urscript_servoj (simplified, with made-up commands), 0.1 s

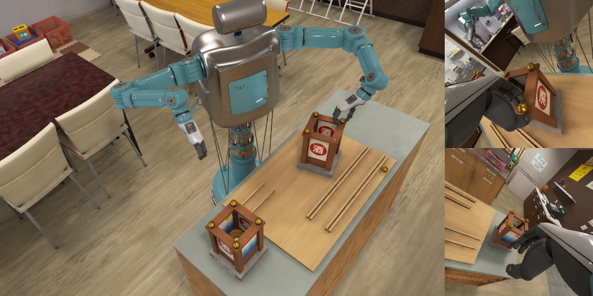R joints 111 89 -91 131 75 -74 44, 401 -360 1155, 0 1 -100, 100 0 0, 35, tips 15 22 124, 24 72 125, 7 71 125. L joints 95 60 -98 85 127 -76 -82, 452 297 1053, 0 1 -100, 18 98 1, 28, tips 15 -26 124, 24 -69 125, 6 -69 125. Torso joints 382. Base. Camera 1278 -567 2101, -65 22 -73, 42 90 -10
right: servoj([1.9303, 1.5589, -1.5885, 2.2945, 1.3111, -1.2882, 0.7766])
right: rq_move(163)
right: set_thumb([0.015, 0.022, 0.124])
right: set_index([0.024, 0.072, 0.125])
right: set_middle([0.007, 0.071, 0.125])
left: servoj([1.6649, 1.0417, -1.7062, 1.4852, 2.2233, -1.3267, -1.4260])
left: rq_move(182)
left: set_thumb([0.015, -0.026, 0.124])
left: set_index([0.024, -0.069, 0.125])
left: set_middle([0.006, -0.069, 0.125])
set_torso([0.382])
set_base([0.000, 0.000, 0.0000])

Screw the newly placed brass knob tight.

right: servoj([1.9334, 1.5586, -1.5853, 2.2938, 1.3146, -1.2925, 0.7751])
right: set_index([0.023, 0.072, 0.125])
left: servoj([1.7330, 1.1993, -1.7802, 1.7210, 2.0938, -1.0101, -0.9428])
left: rq_move(174)
left: set_thumb([0.015, -0.024, 0.124])
left: set_index([0.024, -0.070, 0.125])
left: set_middle([0.006, -0.071, 0.125])
set_torso([0.380])
set_base([0.000, 0.000, -0.0002])
